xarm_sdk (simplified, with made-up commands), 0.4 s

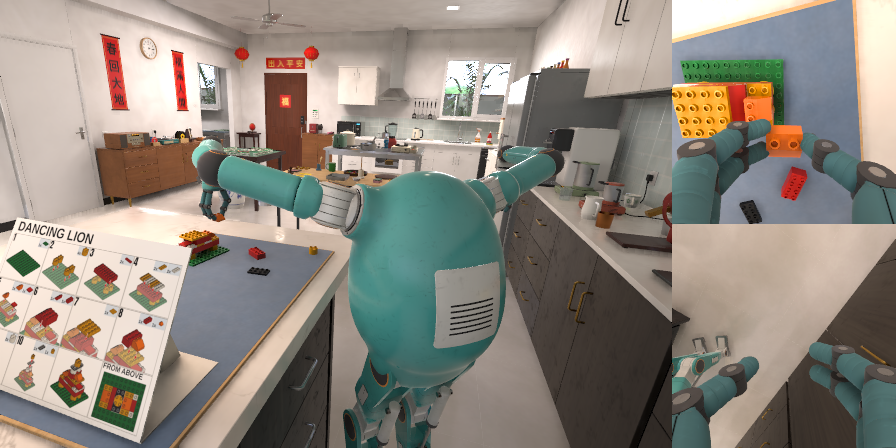R 363 -661 120, -1 -1 -100, -4 -100 1, 45, tips 0 -32 146, 12 30 146, -12 31 147. L 512 490 136, -1 0 -100, 59 -80 -1, 25, tips 0 22 144, 12 -20 146, -12 -20 146. Base. Camera -742 542 502, 88 -36 -31, -36 -93 4
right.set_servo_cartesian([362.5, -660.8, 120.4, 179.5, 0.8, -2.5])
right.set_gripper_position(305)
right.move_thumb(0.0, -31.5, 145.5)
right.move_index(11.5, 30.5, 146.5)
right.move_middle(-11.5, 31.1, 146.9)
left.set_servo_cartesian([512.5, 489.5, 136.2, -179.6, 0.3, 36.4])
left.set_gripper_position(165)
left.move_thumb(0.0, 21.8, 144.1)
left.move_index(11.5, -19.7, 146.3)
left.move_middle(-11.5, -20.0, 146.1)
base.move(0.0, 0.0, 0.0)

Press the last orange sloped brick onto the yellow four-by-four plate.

right.set_servo_cartesian([362.4, -660.9, 120.5, 179.5, 0.8, -2.5])
right.set_gripper_position(303)
right.move_thumb(0.0, -31.5, 145.6)
right.move_index(11.5, 30.1, 146.4)
right.move_middle(-11.5, 31.4, 146.7)
left.set_servo_cartesian([501.6, 506.0, 137.7, -179.6, 0.4, 18.9])
left.set_gripper_position(68)
left.move_thumb(0.0, -6.7, 131.4)
left.move_index(11.5, 1.8, 137.0)
left.move_middle(-11.5, 2.2, 136.6)
base.move(-0.1, 0.1, 0.0)
